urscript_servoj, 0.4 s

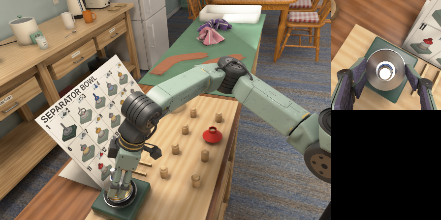R joints 31 106 -75 103 -88 83 -136, 748 235 107, 36 21 -91, 50 -86 0, 70. Torso joints 590. Base. Camera 418 532 648, 37 -70 -61, -91 -40 -9
servoj([0.5427, 1.8489, -1.3157, 1.7897, -1.5373, 1.4417, -2.3652])
rq_move(107)
set_torso([0.590])
set_base([0.000, 0.000, 0.0000])

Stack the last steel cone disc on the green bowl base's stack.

servoj([0.5432, 1.8476, -1.3170, 1.7911, -1.5383, 1.4406, -2.3643])
rq_move(123)
